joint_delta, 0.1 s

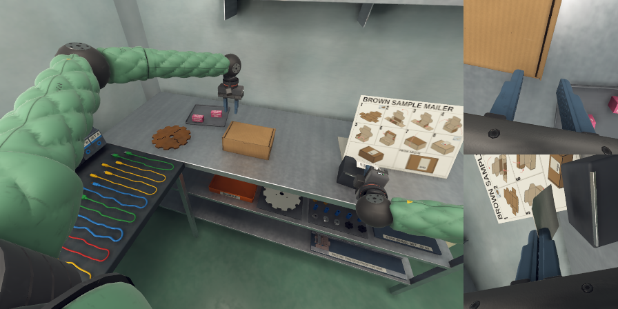R joints 89 57 -122 129 -17 -82 24, 734 -279 150, 98 -14 -17, -17 3 -99, 0. L joints 96 41 -107 79 97 -78 38, 927 303 170, 0 0 -100, -1 100 0, 40. Torso joints 663. Base. Camera 143 27 657, 69 24 -69, 33 -95 0

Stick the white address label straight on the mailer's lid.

R500500500499499500500501 B500500500
